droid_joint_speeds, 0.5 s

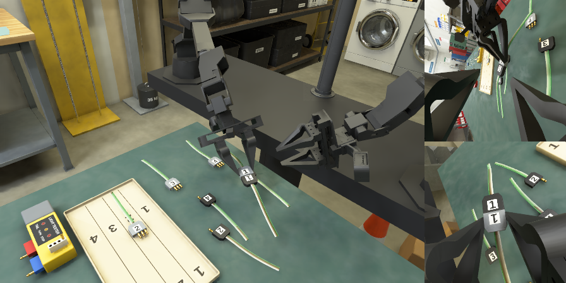R joints 56 45 63 25 36 159, 387 109 84, 13 64 -75, 89 -41 -19, 32. L joints 53 -1 147 24 -34 82, 336 176 130, 71 -57 -41, -38 17 -91, 46. Camera 790 403 518, -57 -57 -59, -71 70 2

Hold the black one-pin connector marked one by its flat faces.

[-0.06, -0.07, 0.05, 0.44, 0.17, -0.34, 0.67, 0.00, 0.00, 0.00, 0.00, 0.00, 0.00, 0.30]
